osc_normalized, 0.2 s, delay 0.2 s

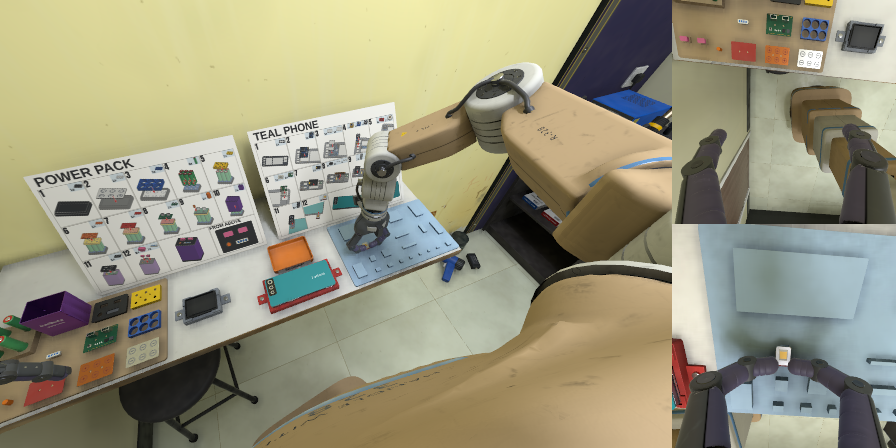R 403 -329 12, 0 1 -100, -11 -99 -1, 8, tips 0 -14 129, 0 11 129. L 329 308 235, 0 0 -100, 0 -100 0, 126, tips 0 75 146, 0 -74 147. Base. Head -30 50. Camera 85 -39 618, 55 -33 -77, -51 -86 0

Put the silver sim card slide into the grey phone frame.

[-0.083, 0.174, 0.063, 0.002, -0.002, -0.015, 1.00, 0.000, 0.000, 0.000, 0.000, 0.000, 0.000, 0.000, 0.000, 0.000, 0.000, 0.000, 0.000, -1.00, 0.000, 0.000, 0.000, 0.000, 0.000, 0.000, 0.000, 0.000, 0.000, 0.000, 0.000]
